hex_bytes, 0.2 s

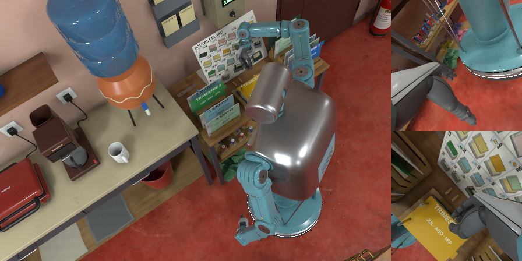R 55 1463 1176, 40 67 -63, -47 74 49, 12, tips 16 35 122, 21 64 126, 4 61 127. L -44 1921 384, 1 99 -14, 7 -14 -99, 96, tips 15 12 123, 21 -106 124, 4 -106 125. Base. Camera 2327, -15 87 48, 99 17 0

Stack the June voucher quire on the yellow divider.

7F367369F7467D58C8D677F87DF814800800800800800800800800800800800800000800800800800800800800800800800800800
